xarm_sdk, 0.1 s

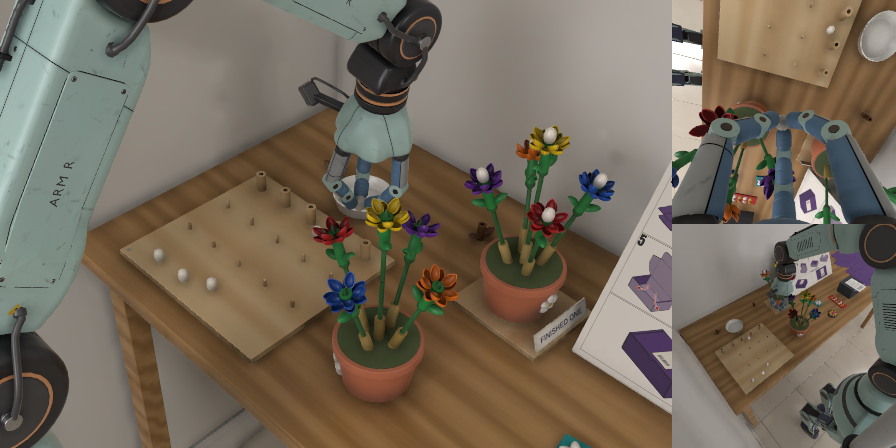R 471 28 991, 0 14 -99, 96 -27 -4, 9, tips 0 -14 146, 10 5 147, -11 6 146. Base. Camera -164 -546 1658, 55 54 -64, 71 -71 2
arm.set_servo_cartesian([471.0, 28.4, 991.5, -177.7, -7.4, 74.3])
arm.set_gripper_position(57)
arm.move_thumb(0.0, -14.2, 145.9)
arm.move_index(9.7, 5.3, 146.5)
arm.move_middle(-11.3, 6.3, 146.1)
base.move(0.0, 0.0, 0.0)

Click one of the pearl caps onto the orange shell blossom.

arm.set_servo_cartesian([463.9, 4.8, 1037.0, -176.6, -9.5, 74.1])
arm.set_gripper_position(0)
arm.move_thumb(0.0, -9.8, 143.9)
arm.move_index(4.1, 1.9, 142.9)
arm.move_middle(-5.4, 2.7, 143.2)
base.move(-0.1, -0.1, 0.0)
